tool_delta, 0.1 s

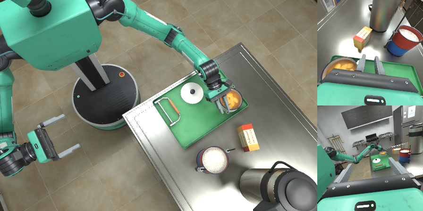R -319 742 125, 86 7 50, 50 8 -86, 110. L 307 963 269, 43 56 -71, -85 0 -52, 26. Base. Camera 1085, 0 96 29, 100 0 0

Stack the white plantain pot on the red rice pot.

R500500500500500500500 L473471497508500494500 B500500500
